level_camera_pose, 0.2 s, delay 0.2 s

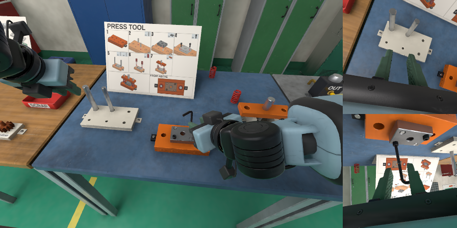R 76 334 287, -29 59 75, -91 9 -41, 28. L -275 250 332, -2 84 55, 100 0 3, 28. Base. Head 7 46. Camera 457, 0 72 70, 100 0 0
R519584322471559575409509459028 L431563333498584555600500503028 B500500500 E500500

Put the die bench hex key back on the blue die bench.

R518584326471561574410508458028 E499500
